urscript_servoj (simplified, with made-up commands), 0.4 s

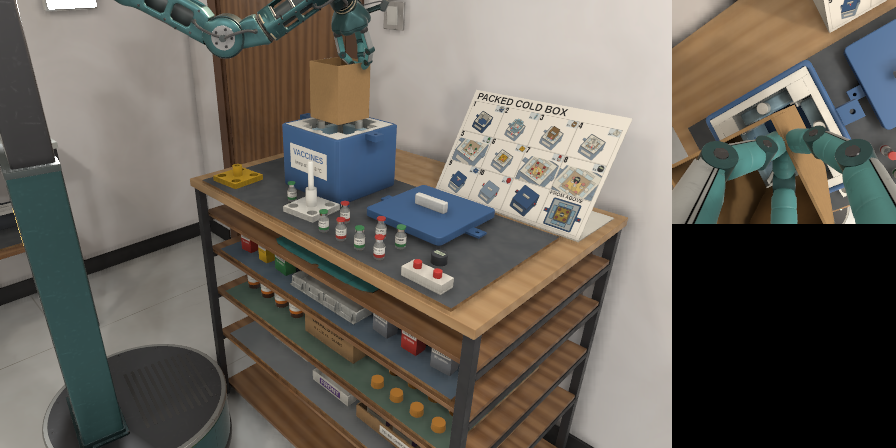R joints 32 53 70 50 -88 120, 661 -226 1213, 34 6 -94, -72 -62 -30, 0, tips 0 -5 152, 9 5 152, -6 3 151. Torso joints 839. Base. Camera -172 -1360 1438, 50 75 -44, 83 -56 0
servoj([0.5606, 0.9242, 1.2205, 0.8669, -1.5379, 2.0880])
rq_move(255)
set_thumb([0.000, -0.005, 0.152])
set_index([0.009, 0.005, 0.152])
set_middle([-0.006, 0.003, 0.151])
set_torso([0.839])
set_base([0.000, 0.000, 0.0000])

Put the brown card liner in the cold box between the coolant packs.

servoj([0.5604, 0.9131, 1.2098, 0.8723, -1.5296, 2.0669])
rq_move(177)
set_thumb([0.000, 0.027, 0.127])
set_index([-0.028, -0.017, 0.115])
set_middle([0.029, -0.017, 0.115])
set_base([0.000, 0.000, 0.0003])
